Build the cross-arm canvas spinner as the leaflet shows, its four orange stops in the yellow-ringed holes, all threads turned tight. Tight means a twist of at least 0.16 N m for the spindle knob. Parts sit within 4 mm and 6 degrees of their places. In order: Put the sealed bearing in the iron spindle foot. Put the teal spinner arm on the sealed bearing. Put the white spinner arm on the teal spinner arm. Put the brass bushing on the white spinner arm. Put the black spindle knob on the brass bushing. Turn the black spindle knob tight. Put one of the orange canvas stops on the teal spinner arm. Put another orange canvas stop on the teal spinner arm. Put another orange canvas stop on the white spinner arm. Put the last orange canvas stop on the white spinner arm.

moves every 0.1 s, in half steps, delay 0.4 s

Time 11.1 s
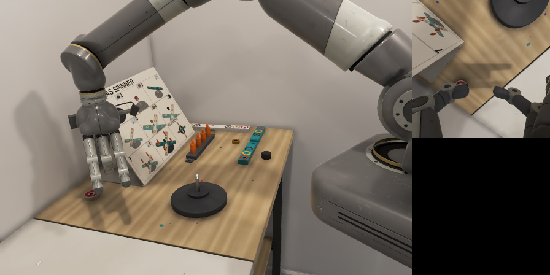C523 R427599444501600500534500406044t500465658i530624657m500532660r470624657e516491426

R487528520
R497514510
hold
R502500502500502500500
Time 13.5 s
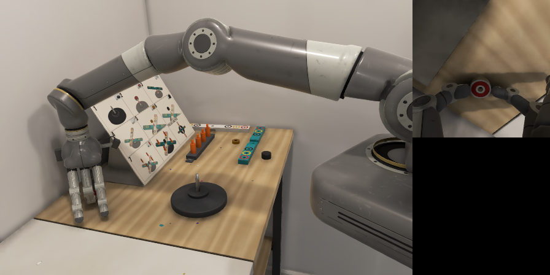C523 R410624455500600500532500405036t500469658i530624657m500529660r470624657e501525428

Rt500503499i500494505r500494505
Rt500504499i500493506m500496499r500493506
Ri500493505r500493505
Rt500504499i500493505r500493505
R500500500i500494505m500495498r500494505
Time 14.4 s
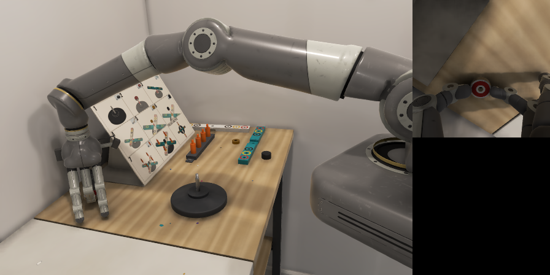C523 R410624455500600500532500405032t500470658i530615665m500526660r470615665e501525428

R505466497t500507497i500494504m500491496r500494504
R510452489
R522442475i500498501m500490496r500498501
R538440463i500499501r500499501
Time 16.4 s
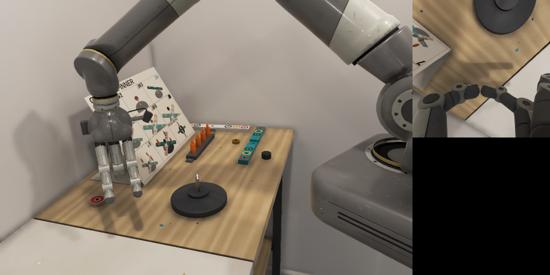C523 R438600438500600500532500405000t500485658i530619662m500508660r470620662e523482424

R423552531
R433560529
R457550518
R480536509
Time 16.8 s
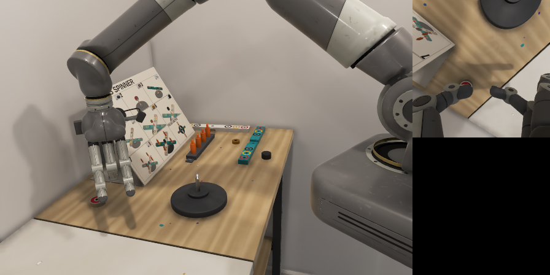C523 R432601441500600500532500405036t500470658i530620662m500529660r470620661e519487426

R493518503
hold
hold
hold
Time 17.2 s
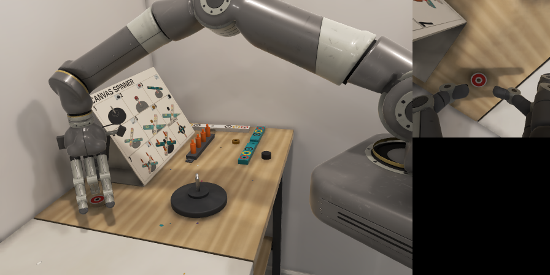C523 R418613446501600499532499405044t500465658i530620662m500532660r470620661e507506427

R500504500
R502512500
R502522498
R502528500
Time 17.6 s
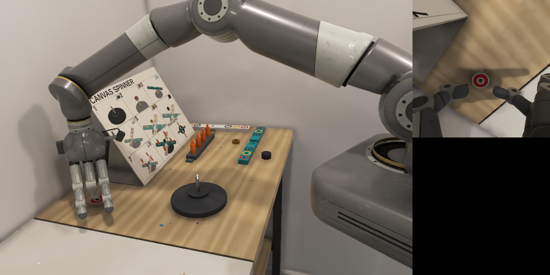C523 R417615447500600500532500405044t500465658i530620662m500532660r470620661e506508427

R502528500
R500522500
R500516500
R500510500
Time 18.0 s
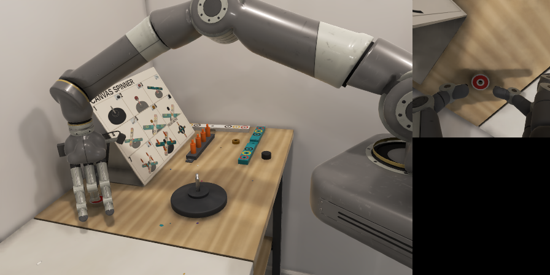C523 R417618447500600500532500405044t500465658i530620662m500532660r470620661e506509427

hold
hold
Rt500502500m500496500
Rm500495500
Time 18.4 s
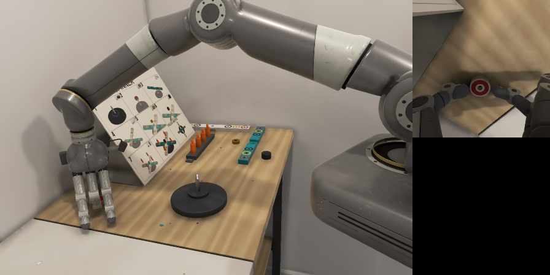C523 R417623447500600500532500405044t500465658i530620662m500532660r470620661e505512428

Rt500502500m500495500
Rt500506500m500495500
Rm500495500
Rt500505500m500495500
Rt500499500m500499500
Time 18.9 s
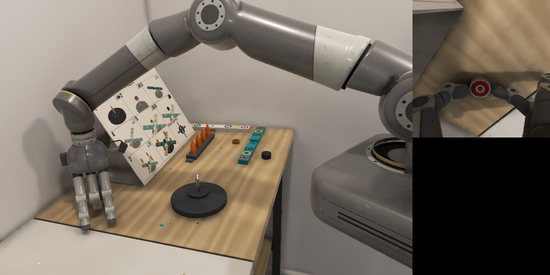C523 R417623447500600500532500405040t500466658i530620662m500529660r470620661e505512428

Rt500501499i500504496m500496498r500504497
Rt500502498i500501499m500494497r500500499
Ri500499501m500496498r500498501
Rt500504498i500499501m500495498r500495504
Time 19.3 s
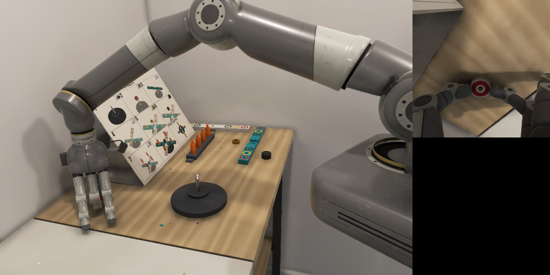C523 R417623447500600500532500405032t500470659i530620662m500525661r470620661e505512428

Rt500505498i500499501m500494498r500493505
Ri500497502m500493498r500492506
Rt500506498i500496503m500492498r500492505
Ri500496503m500491497r500492505
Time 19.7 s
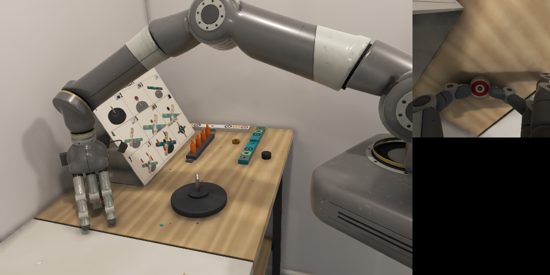C523 R417623447500600500532500405031t500469658i530617664m500524660r470619662e505512428

Rt500507497i500494504r500492505
R500492500m500490496r500492505
R502482500i500495503r500492505
R506466501t500507497i500495503r500492504
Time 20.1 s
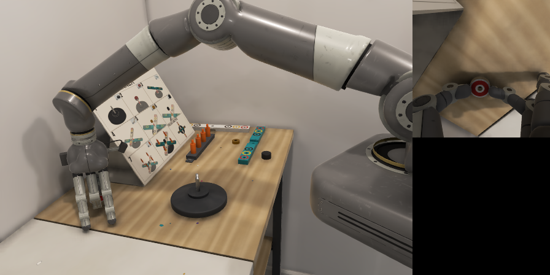C523 R417623447500600500532500405031t500470658i530614666m500524660r470610668e505512428

R514452498i500494503
R531438496
R551434495i500495503r500497501
R576438495i500494503
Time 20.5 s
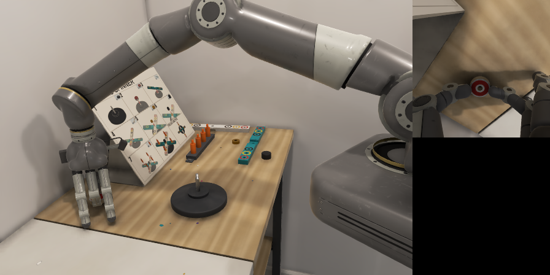C523 R417621447500600500532500405030t500470658i530608670m500524660r470601674e505511428

R598446492
R610456492
R617466491i500497501
R621476491
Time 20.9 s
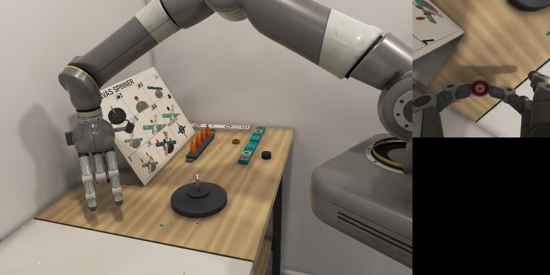C523 R426608446499600500532501405030t500470658i530601674m500524660r470595676e512498428

R621482489
R619488489
R615496491
R598502492
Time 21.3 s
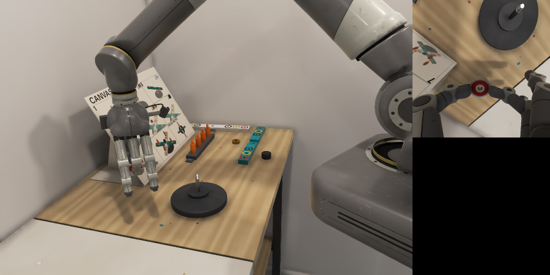C523 R450599444499600501532501405030t500470658i530596676m500524660r470595676e530478427

R579504496
R553506498
R531508498
R512506498
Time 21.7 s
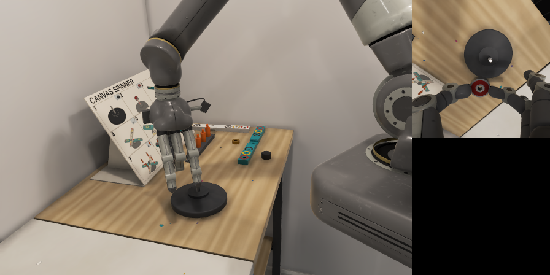C523 R476597442499600501532501405030t500470658i530595676m500524660r470595676e547464422

R504502499
hold
hold
R500508502496500497500
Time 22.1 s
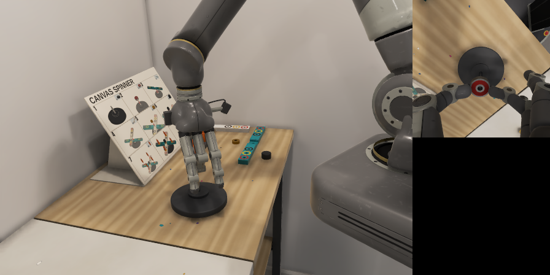C523 R486599441499600500532500405030t500470658i530595676m500524660r470595676e554460420

R502516502495500495500
R502520502
R500518500
R500514500
R502512500
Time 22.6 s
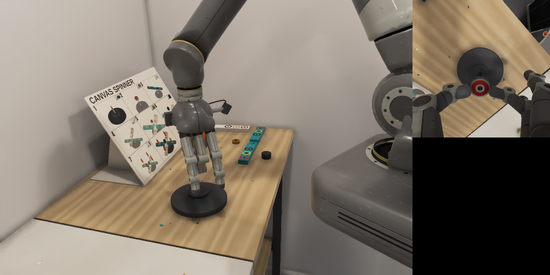C523 R486599441500600499532499405030t500470658i530595676m500524660r470595676e553461421

R500512500
R500512500
R500516500
R500520500
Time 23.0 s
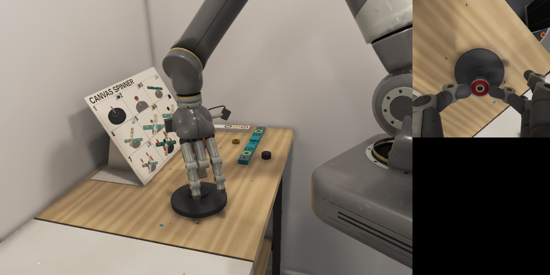C523 R486603441502600498532497405030t500470658i530595676m500524660r470595676e551463424

R500524500
R500524500
R502524500
R502522500
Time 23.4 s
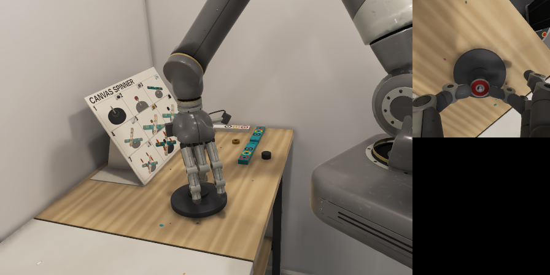C523 R486607442502600498532497405030t500470658i530595676m500524660r470595676e549464425

R500516500
R500510500
hold
hold
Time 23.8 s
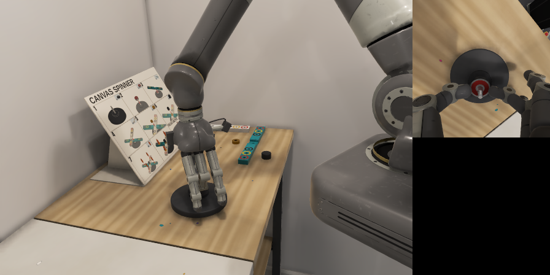C523 R487612442502600498532497405030t500470658i530595676m500524660r470595676e546467427

Rt500505498m500492497
R500500500t500502499m500497499
Rt500499500m500501500
Rt500498500m500502500
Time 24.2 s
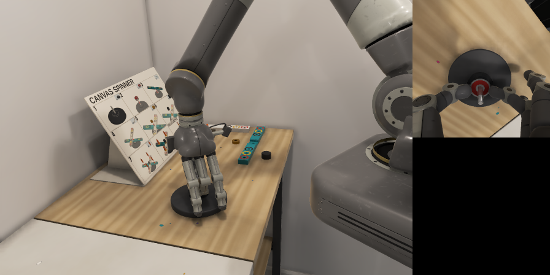C523 R487615442502600498532497405030t500470658i530595676m500524660r470595676e545468428

Rt500496500m500504500
Rt500496500i500510495m500507500r500510495
Rt500498500i500519490m500505500r500517491
Ri500520488r500517490
Ri500515490r500516489
Rt500501500i500506495r500513490
Ri500506495r500510493
R500494500i500505496r500506495
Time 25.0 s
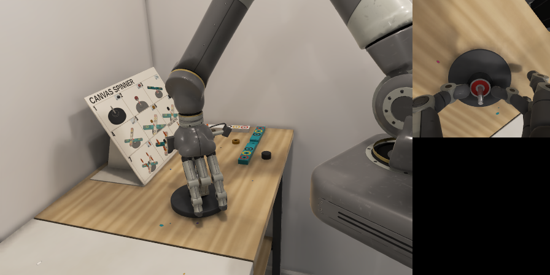C523 R486615442502600498532497405040t500467658i530605672m500530660r470603672e545468428

R500486500r500503497
R500472500i500505496
R500464500i500505495r500503497
R502466500i500504496r500503497
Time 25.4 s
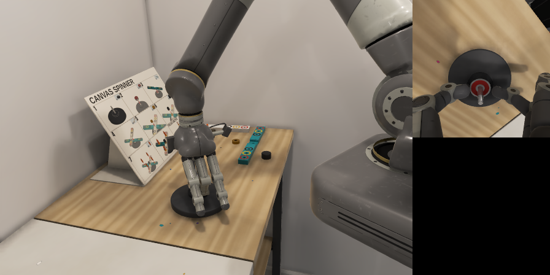C523 R486615442502600498532497405040t500467658i530616664m500530660r470621660e545468428

R502474500i500504496r500503497
R500486500i500503497
Rr500503497
Rr500503497
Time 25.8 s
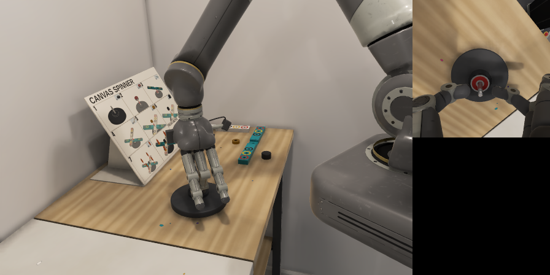C523 R486609442502600498532498405040t500467658i530621660m500530660r470620662e548465426

Ri500503497
Ri500505496r500510491
Rt500493507i500501499m500507506r500506495
Rt500477517i500492506m500526516r500494504
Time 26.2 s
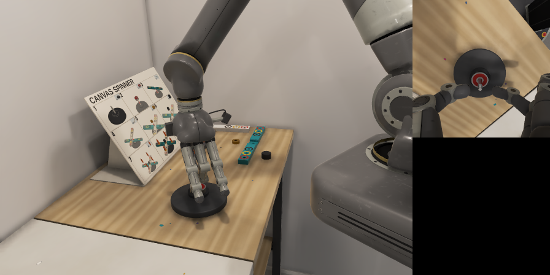C523 R486606442502600498532497405040t500467658i530619662m500530660r470617664e550464425

Rt500456519i500478514m500546518r500484511
Rt500451511i500480512m500550510r500479513
Rt500466503i500488506r500487507
Rt500479497i500498500m500515498r500495501
Ri500503497r500502498
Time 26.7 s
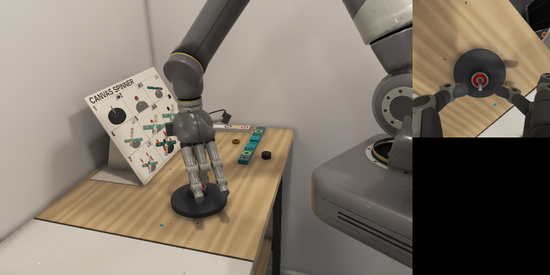C523 R487606442502600498532497405057t500460666i530616664m500540669r470617664e550464425

Ri500505496
R500498500t500503500i500497498m500496500r500494500
R500486500t500512500i500489498m500488500r500485501
R502470502500502500500t500512500
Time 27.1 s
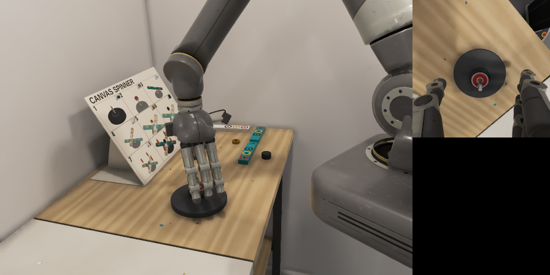C523 R487606442502600498532497405152t500411677i530590680m500590679r470592679e550464425

R511456520500514500500t500510499m500490499r500490499
R522450544500528500500t500507499i500492498m500490499r500490499
R534462570500542502500t500506499i500490499m500489499r500489499
R545478592500556500500t500506500i500489500m500488500r500488500
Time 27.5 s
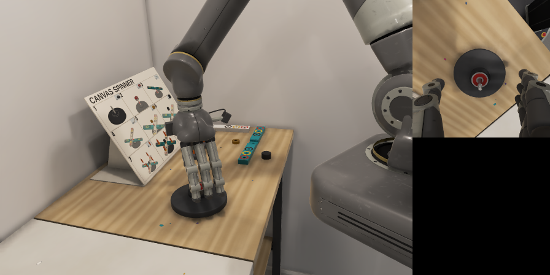C523 R487604442502600498532497405148t500413677i530583681m500585679r470586679e551463424

R550490598500562500500t500507500i500488500m500487500r500488500
R550496598500564500500t500508500i500488500m500487500r500487500
R550500600500562500500t500508500i500489500m500487500r500488500e505508521
R552504601500562500500t500509500i500488500m500487500r500488500
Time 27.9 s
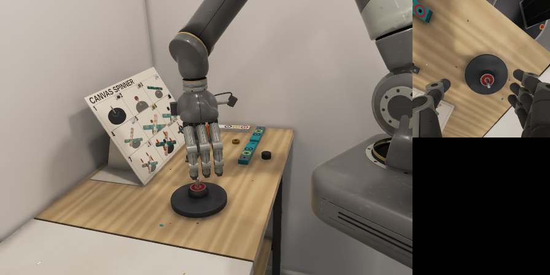C523 R491595451500600498512498401123t500424676i530571678m500570678r470571678e557460422

R550506598500562500500t500510500i500488500m500488500r500488500
R550508598502562498500t500511500i500488500m500488500r500488500
R550510598502562498500t500511500i500488500m500488500r500488500
R550512598502562500500t500511500i500488500m500490500r500489500
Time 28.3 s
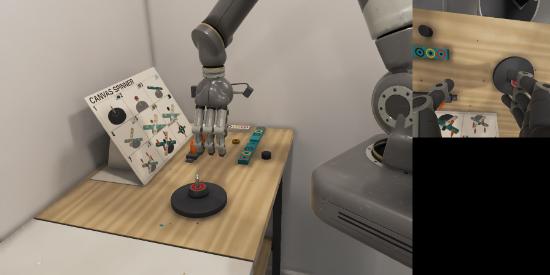C523 R502594473499600497465497406099t500432676i530558678m500555678r470556678e560461426

R550514598502562500500t500511500i500495500m500495500r500495500
R550516598500562500500t500512500i500495500m500497500r500495500
R551520596500562500500t500512500i500496500
R551522596502562500500t500512500r500498500
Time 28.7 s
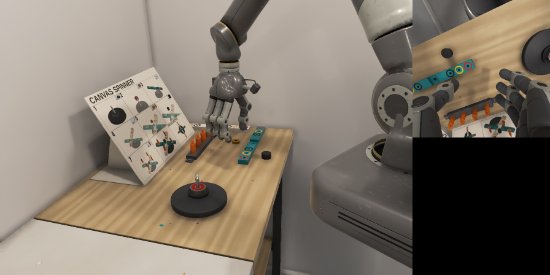C523 R513595494499600498425497434073t500443676i530543678m500540678r470541678e561465434

R549526596502560500500t500502500m500498500r500498500
R547532594502558498500t500503500m500499500r500499500
R542538583502552498500t500503499i500498500
R533538565502542500500t500507499i500497500m500498500r500498500
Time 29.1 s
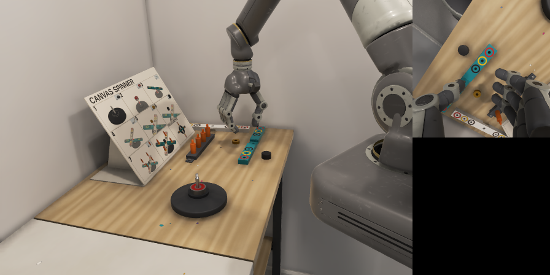C523 R524599516498600498403497476055t500456676i530536678m500534678r470534678e560473445

R520534541502526500500t500502500i500499500m500499500r500499500
R511530522502512500500t500501500i500501500m500501500r500501500
R503516508502504500500
R500504500
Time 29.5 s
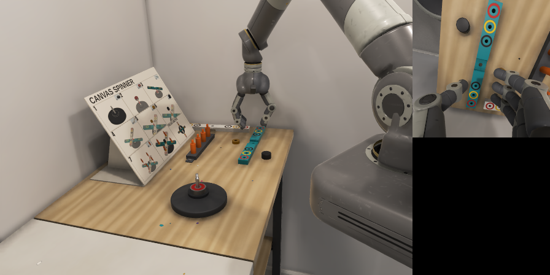C523 R535606537498600499402498521048t500461676i530533678m500533678r470533678e559485456

R498498498502500500500
R500500498
hold
hold
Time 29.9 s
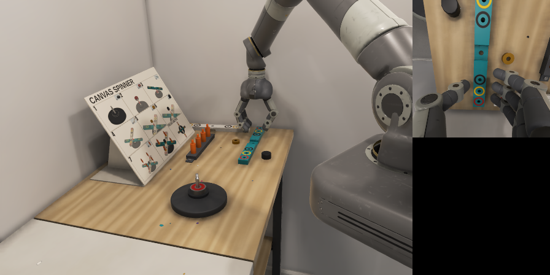C523 R538612543498600500406498534045t500464676i530533678m500533678r470533678e559491461

R500504500
R500512500
R500522500
R502528500
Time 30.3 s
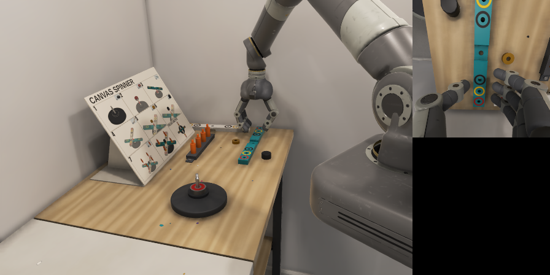C523 R538612543498600501406498534046t500464676i530533678m500533678r470533678e559491461

R502528500
R500524500
R500516500
R500508498
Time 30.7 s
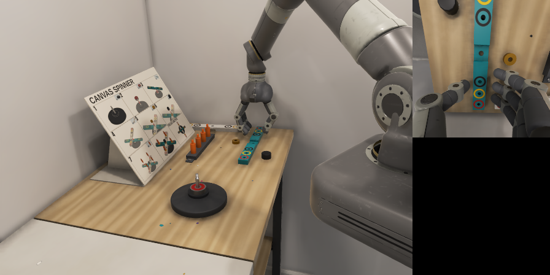C523 R538616543498600501406498534046t500464676i530533678m500533678r470533678e559492462

R500504498
hold
Rt500504500i500495500m500496500r500496500
Rr500495500
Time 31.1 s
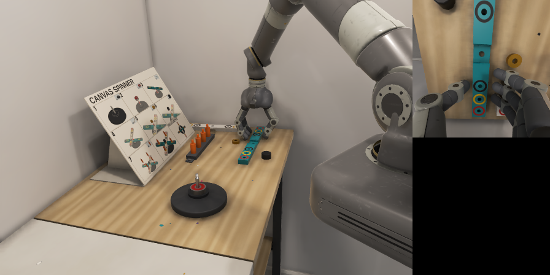C523 R538620543498600501406498534046t500464676i530533678m500533678r470533678e558495463

Ri500495500m500496500
Rt500504500i500495500m500496500r500495500
Rt500504500i500495500m500496500r500495500
Rt500504500i500495500m500496500r500495500
Rt500504500i500495500m500496500r500495500
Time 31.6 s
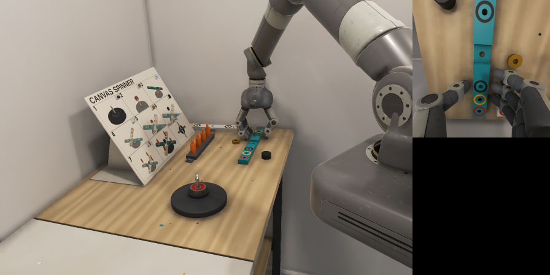C523 R538620543498600501406498534041t500466676i530530678m500531678r470530678e558495463

Rt500504500i500495500m500496500r500495500
Rt500499500i500499500m500496500r500495500
Rm500496500r500501500
Ri500501499m500496500
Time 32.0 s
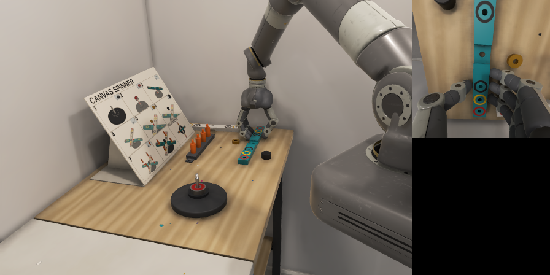C523 R538620543498600501406498534034t500469676i530524678m500526678r470525678e558495463

Rt500501500i500498499m500501500r500499499
Rt500508498i500495499m500498499r500494499
Rt500515496i500491498m500494498r500491498
Rt500520494i500489497m500490497r500489497
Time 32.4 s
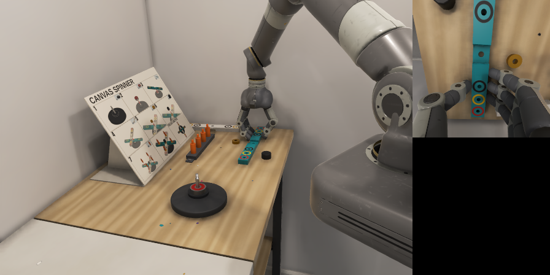C523 R538620543498600501406498534030t500469676i530523679m500522678r470522678e558495463

hold
hold
R498490500
R498472498
R494448487
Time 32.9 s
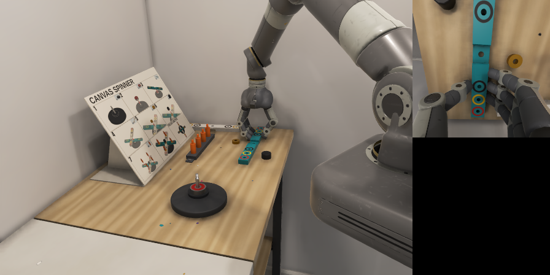C523 R538620543498600501406498534027t500471675i530521678m500521678r470520678e558495463

R484430471
R468424443
R455430419
R446442401
R443454395e479440422
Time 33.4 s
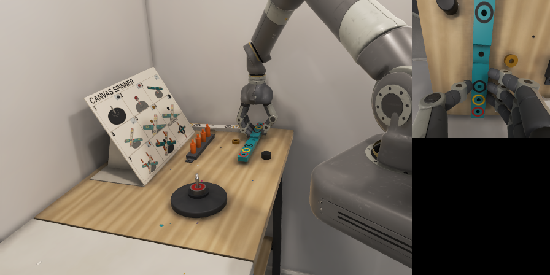C523 R538615542498600501406498534027t500471675i530521678m500521678r470520678e559491461

R439466390
R438474388
R440480388
R440484388
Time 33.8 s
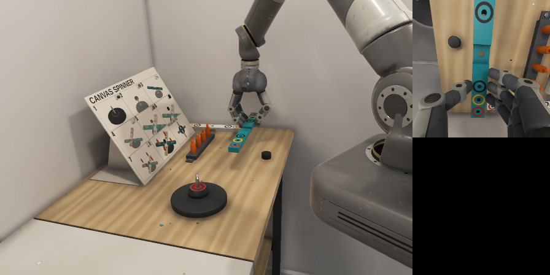C523 R529600525498600502406497533027t500471675i530521678m500521678r470520678e557476446

R438490386
R438494388
R439500390
R441504392
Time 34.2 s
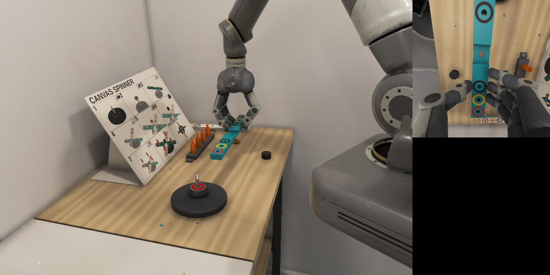C523 R515594501498600502406497534027t500471675i530521678m500521678r470520678e554465430

R449508406
R458510425
R473514450
R484514471
